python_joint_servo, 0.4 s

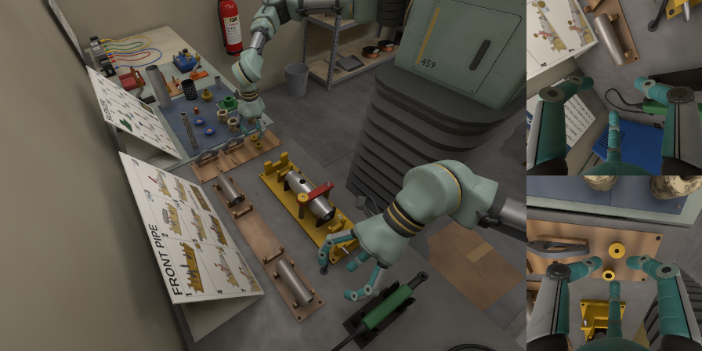R joints 76 68 -99 105 103 -83 -93, 429 -414 62, -1 0 -100, -91 41 1, 42, tips 0 -29 147, 25 14 146, -25 15 146. L joints 79 46 -92 119 69 -85 107, 566 172 166, 57 -7 -82, -82 -5 -57, 68, tips 0 42 147, 36 -21 147, -36 -21 147. Torso joints 485. Base. Camera 764 255 687, -30 -57 -76, -84 53 -7
right.servo_j([1.333, 1.192, -1.730, 1.829, 1.793, -1.456, -1.621])
right.gripper.move(0.042)
right.move_thumb(0.000, -0.029, 0.147)
right.move_index(0.025, 0.014, 0.146)
right.move_middle(-0.025, 0.015, 0.146)
left.servo_j([1.377, 0.795, -1.611, 2.070, 1.197, -1.489, 1.875])
left.gripper.move(0.068)
left.move_thumb(0.000, 0.042, 0.147)
left.move_index(0.036, -0.021, 0.147)
left.move_middle(-0.036, -0.021, 0.147)
torso.move(0.485)
base.move(0.000, 0.000, 0.000)

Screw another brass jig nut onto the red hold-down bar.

right.servo_j([1.301, 1.212, -1.718, 1.798, 1.774, -1.425, -1.783])
right.move_thumb(0.000, -0.029, 0.146)
right.move_middle(-0.024, 0.015, 0.146)
left.move_index(0.037, -0.021, 0.147)
left.move_middle(-0.037, -0.021, 0.147)
